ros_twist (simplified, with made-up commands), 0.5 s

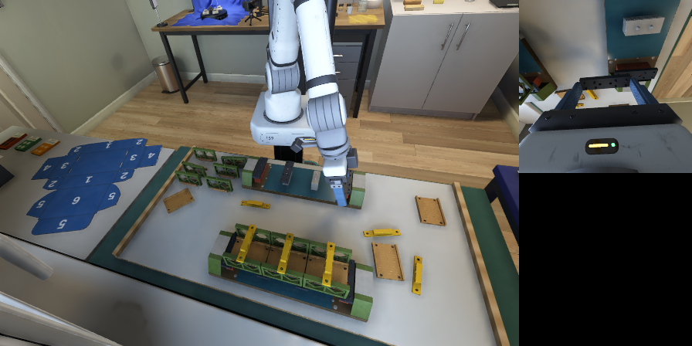R 491 205 105, 4 28 -96, -99 11 -1, 89. Camera 926 112 599, -67 -19 -72, -18 98 -10

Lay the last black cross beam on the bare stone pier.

twist: {linear: {x: -0.132, y: -0.117, z: -0.013}, angular: {x: 0.00, y: 0.00, z: -0.02}}
gripper: {position: 0.081}
